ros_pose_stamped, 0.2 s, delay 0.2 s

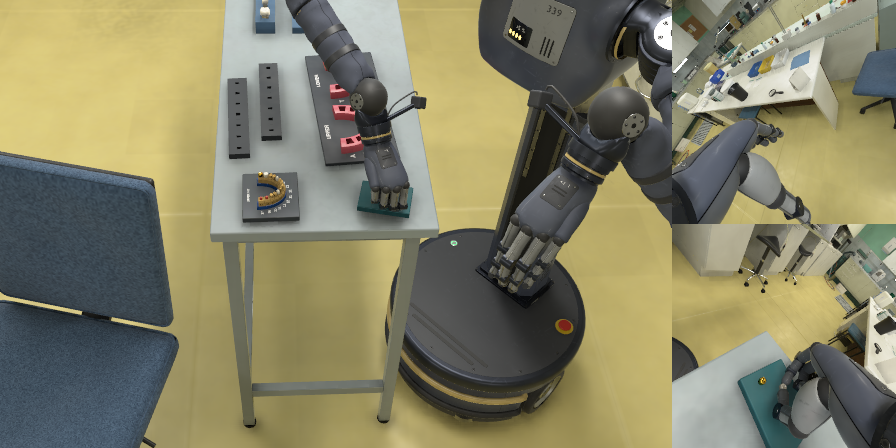R 372 -79 10, 0 0 -100, 35 94 0, 0, tips 17 35 107, 18 57 108, 7 43 74, -10 40 66, -21 39 59. L 533 298 334, 0 0 -100, -100 0 0, 96, tips 15 12 123, 21 -106 124, 4 -106 125, -13 -107 122, -28 -104 102. Base. Camera 1223 610 1178, -47 -46 -75, -73 69 3
right_pose: {position: {x: 0.3722, y: -0.0787, z: 0.0103}, orientation: {x: 0.179, y: 0.984, z: 0.000, w: 0.000}}
right_gripper: {position: 0.0000}
right_thumb: {thumb_x: 0.0173, thumb_y: 0.0353, thumb_z: 0.1067}
right_index: {index_x: 0.0185, index_y: 0.0565, index_z: 0.1082}
right_middle: {middle_x: 0.0067, middle_y: 0.0430, middle_z: 0.0740}
right_ring: {ring_x: -0.0095, ring_y: 0.0402, ring_z: 0.0659}
right_little: {little_x: -0.0213, little_y: 0.0392, little_z: 0.0592}
left_pose: {position: {x: 0.5333, y: 0.2984, z: 0.3339}, orientation: {x: 0.707, y: -0.707, z: 0.000, w: 0.001}}
left_gripper: {position: 0.0960}
left_thumb: {thumb_x: 0.0150, thumb_y: 0.0120, thumb_z: 0.1231}
left_index: {index_x: 0.0211, index_y: -0.1057, index_z: 0.1242}
left_middle: {middle_x: 0.0040, middle_y: -0.1062, middle_z: 0.1253}
left_ring: {ring_x: -0.0126, ring_y: -0.1069, ring_z: 0.1215}
left_little: {little_x: -0.0282, little_y: -0.1044, little_z: 0.1022}
base: {forward: 0.0000, left: 0.0000, turn_left: 0.000}

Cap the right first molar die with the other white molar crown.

right_pose: {position: {x: 0.3721, y: -0.0804, z: 0.0084}, orientation: {x: 0.180, y: 0.984, z: -0.002, w: 0.000}}
right_gripper: {position: 0.0001}
right_thumb: {thumb_x: 0.0174, thumb_y: 0.0358, thumb_z: 0.1048}
right_index: {index_x: 0.0187, index_y: 0.0549, index_z: 0.1063}
right_middle: {middle_x: 0.0067, middle_y: 0.0436, middle_z: 0.0693}
right_ring: {ring_x: -0.0095, ring_y: 0.0402, ring_z: 0.0613}
right_little: {little_x: -0.0204, little_y: 0.0392, little_z: 0.0560}
left_pose: {position: {x: 0.5336, y: 0.2978, z: 0.3340}, orientation: {x: 0.707, y: -0.707, z: 0.000, w: 0.000}}
base: {forward: 0.0001, left: -0.0001, turn_left: 0.000}
